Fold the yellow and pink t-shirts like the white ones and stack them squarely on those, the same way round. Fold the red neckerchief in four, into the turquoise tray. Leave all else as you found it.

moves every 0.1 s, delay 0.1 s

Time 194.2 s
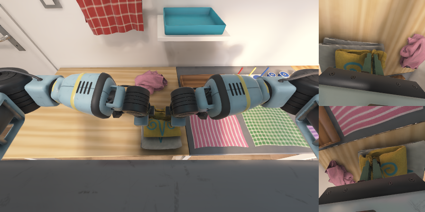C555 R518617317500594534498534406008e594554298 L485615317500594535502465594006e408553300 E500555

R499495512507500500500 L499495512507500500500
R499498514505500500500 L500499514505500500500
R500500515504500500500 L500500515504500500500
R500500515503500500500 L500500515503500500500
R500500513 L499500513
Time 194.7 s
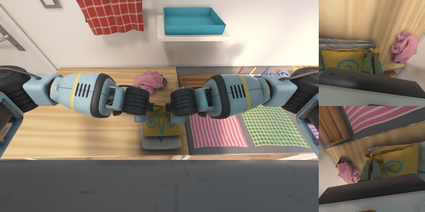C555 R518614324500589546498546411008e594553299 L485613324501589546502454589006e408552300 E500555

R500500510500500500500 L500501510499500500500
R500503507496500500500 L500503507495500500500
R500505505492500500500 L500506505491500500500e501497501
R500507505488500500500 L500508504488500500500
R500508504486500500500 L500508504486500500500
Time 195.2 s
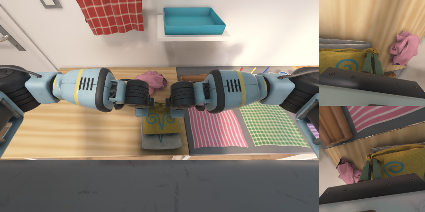C555 R518616328501592539498539408008e593553299 L485615329500593538501462592006e408552300 E500555

R500508503485500500500e495499502 L500508503485500500500
R499507502485500501500e495499502 L500507502486500500500
R499505501487500501500 L500506500487500500500
R500505500488499500500 L500504500488500500500
R501504500489500499500 L500504500489500500500
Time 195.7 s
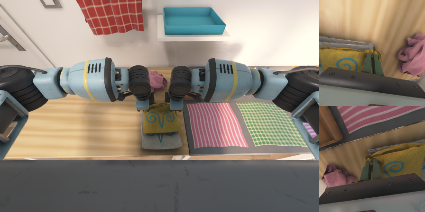C555 R518619330500599514498514401007e590554300 L485618330500599513502487599006e411553301 E500555

R501504500490500500500 L499504500491500500500
R500503499493500500500 L499503500493500500500
R500502499496500500500 L500502500496500500500
L500502500
hold
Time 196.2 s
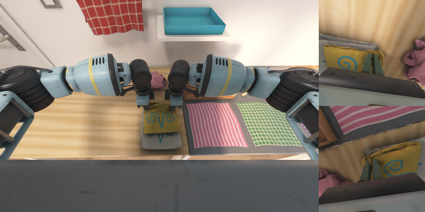C555 R518620330499600501498501400007e589555300 L485619330500600500502500600006e413554301 E500555

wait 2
R501502501 L499502501
R501502502499500499507 L499502502500500501509
R500502503 L499502504
R500502505500500500515 L500501506500500500515
R500500506 L500500507
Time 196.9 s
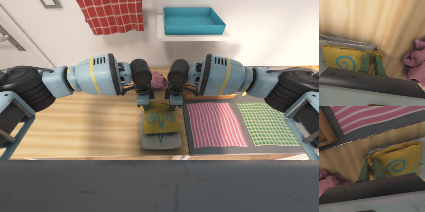C555 R518621331500600500498500400027e588555300 L485619332500600500502500600027e414554301 E500555

R500500506500500500509 L500500506500499500510
R500500506 L500500506
R500500505500500500507 L500500505500500500506
R500499504 L500500504
R500499504501500500503 L500500503500500500503
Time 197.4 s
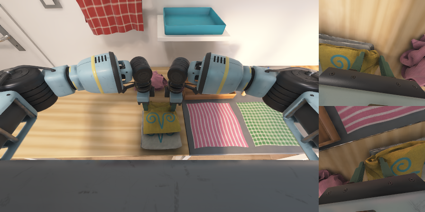C555 R518620334500600500498500400043e587555301 L485619334500600500501500600043e415555302 E500555

hold
R500499502 L500499501
R500495501 L500494501
R500488500500499500500 L500488500
R501481498 L500481498500499500500
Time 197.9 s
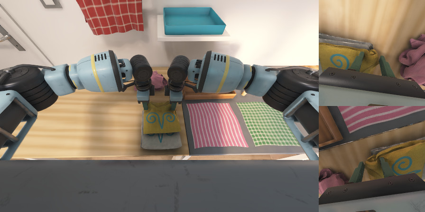C555 R518619334500600500499500400046e587554301 L485617335500600500501500600046e415554302 E500555

R501478497500499500500 L501477496500498500500e497486501
R501480494 L501479492
R501483490499499500497 L501484489500500500497
R502486484e506490499 L501487484500500500500
R501488479 L502488479500500500497
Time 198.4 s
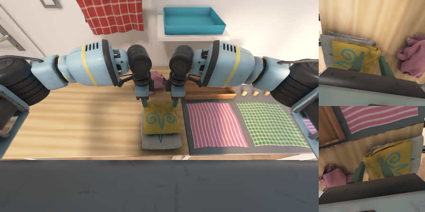C555 R519607330500600500500500400043e590548301 L485606330500600500500500600043e413548302 E500555

R501491476 L502490476
R501493475500500500496 L502492476
R501496476 L502495477
R501498478 L502498478
R502500479 L502501478
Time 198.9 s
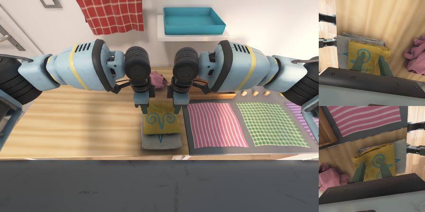C555 R519604317500600500500500400039e594547299 L486603317500600500500500600040e410547301 E500555

R502501479 L502502478500499500496e498498500
R501503478e503499499 L502502478
R501503479500499499497 L502502478
R502503481 L502504480
R502505483 L502506482499499500500
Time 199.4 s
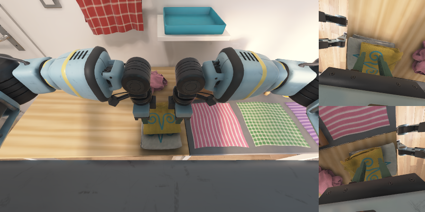C555 R520605307500600501501501400036e596547298 L487604306500600501499499600036e409546301 E500555

R501505488 L502504487
R500503493 L501502492
R500501497500499500500
hold
hold
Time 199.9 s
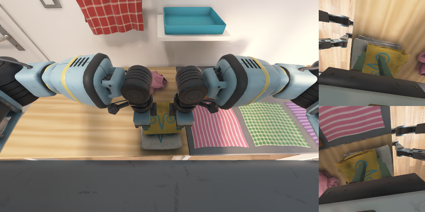C555 R520606302500600501502501400036e597548298 L487605301500600500498500600036e410548301 E500555

R500502500 L500502500
R500504499500501500503 L500504499
R500507499 L500507498
R501510498 L500510497500501500503
R501512498 L500512497
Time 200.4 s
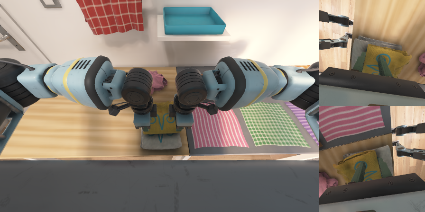C555 R520609302500600500501500400039e597550298 L487608301500600500498500600037e410550301 E500555

R501513499500501500500 L500513497500501500500
R500514499 L500514498
R500515499 L500515499
R500515500 L500515500
R500514500 L500514500
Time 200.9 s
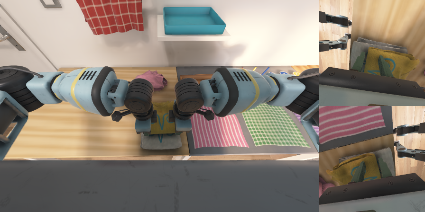C555 R520616301500600500500500400039e597553297 L487615300500600500499500600039e410553300 E500555

R500513500 L500513500
R500511500 L500511500
R500508500 L500508500
R500505500 L500505500
L500503500
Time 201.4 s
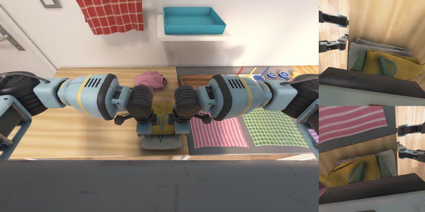C555 R520622301500600500501500400039e596557297 L487620300500600500499500600039e410557300 E500555

hold
hold
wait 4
R500503501 L500502500
R500504501 L500504500
R500503500
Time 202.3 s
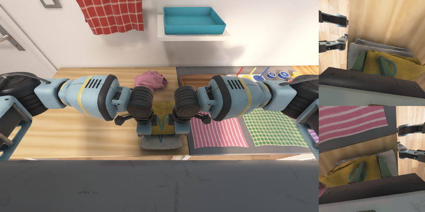C555 R520622301500600501501501400039e596557297 L488621300500600500499500600039e410557300 E500555

hold
hold
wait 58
R500502501499500500496 L499502500500500500496
R500502502499500500491 L499502501500500500491
R500502502 L500502502
